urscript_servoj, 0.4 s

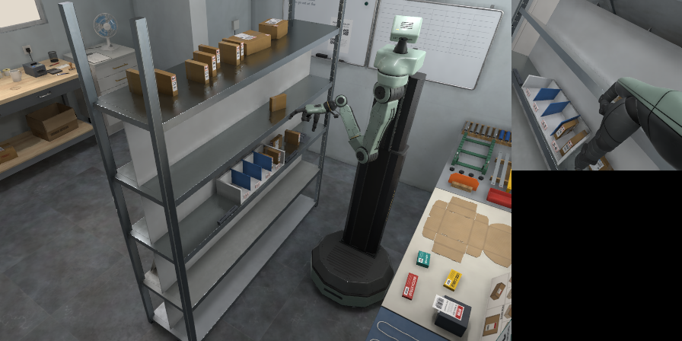R joints 113 1 135 47 -89 -36, 87 -452 351, 22 -38 -90, 50 -74 44, 96, tips 20 -17 146, 27 50 77, 6 146 146, -13 45 71. Torso joints 827. Base. Camera 1878 478 1440, -66 -47 -58, -59 81 1
servoj([1.9742, 0.0226, 2.3583, 0.8264, -1.5539, -0.6370])
rq_move(42)
set_thumb([0.020, -0.017, 0.146])
set_index([0.027, 0.050, 0.077])
set_middle([0.006, 0.146, 0.146])
set_ring([-0.013, 0.045, 0.071])
set_torso([0.827])
set_base([0.000, 0.000, 0.0000])

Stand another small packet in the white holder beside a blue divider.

servoj([1.9694, 0.3344, 2.2991, 0.9286, -1.7718, -0.7953])
set_thumb([0.020, -0.017, 0.147])
set_index([0.027, 0.050, 0.078])
set_base([0.000, 0.000, -0.0001])
